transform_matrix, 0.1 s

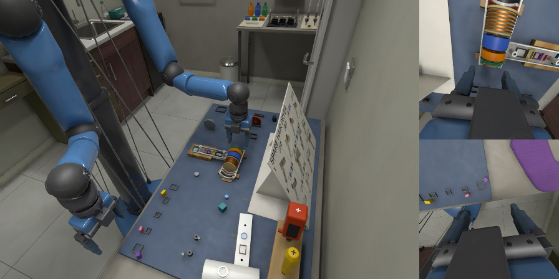R 290 -424 982, 0 0 -100, 0 -100 0, 94. L 514 78 921, 1 0 -100, -100 1 -1, 62. Base. Camera 691 -586 1566, -31 67 -68, 93 35 -8
right matrix: 1.000 0.000 -0.001 0.290 0.000 -1.000 -0.001 -0.424 -0.001 0.001 -1.000 0.982; gripper: 0.094
left matrix: -0.013 -1.000 0.006 0.514 -1.000 0.013 0.000 0.078 0.000 -0.006 -1.000 0.921; gripper: 0.062
base: 0.000 0.000 0.000

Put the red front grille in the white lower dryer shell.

right matrix: 1.000 0.000 -0.001 0.290 0.000 -1.000 -0.002 -0.424 -0.001 0.002 -1.000 0.982
left matrix: -0.012 -1.000 0.003 0.523 -1.000 0.012 0.000 0.133 0.000 -0.003 -1.000 0.936
